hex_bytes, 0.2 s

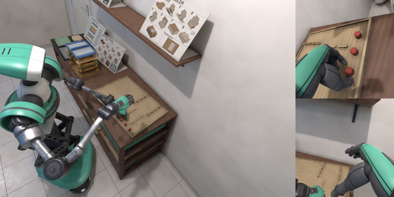R -66 799 716, 1 77 64, 78 -41 48, 96, tips 15 -12 123, 21 106 124, 4 106 125, -13 107 122, -28 104 102. L -81 1160 840, -1 100 -1, -99 0 15, 21, tips 15 -21 124, 16 -72 125, 6 -43 74, -10 -40 66, -21 -39 60. Base. Camera 1191, 9 72 69, 99 -12 0

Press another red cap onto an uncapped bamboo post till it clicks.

80080080080080080000080080080080080080080080080080080080080080080080B80183D7F68007FEC68800800800800800800800800800800800800800800800800800800
